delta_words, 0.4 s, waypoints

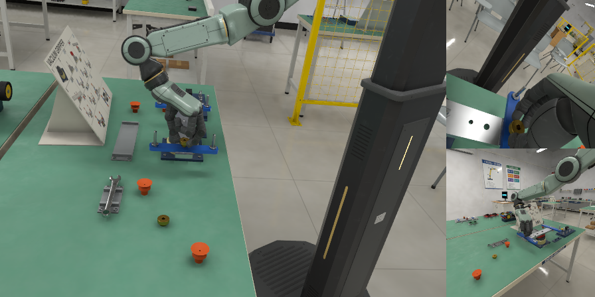R -49 509 958, 4 100 -2, 98 -5 -20, 19, tips 19 37 148, 30 76 150, 8 75 150, -13 49 76. Base. Camera 1432, 6 48 87, 99 -11 0

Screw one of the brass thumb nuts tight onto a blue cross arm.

R right 0 cw 24 close 16t502519494i499491497m499490496r500501495
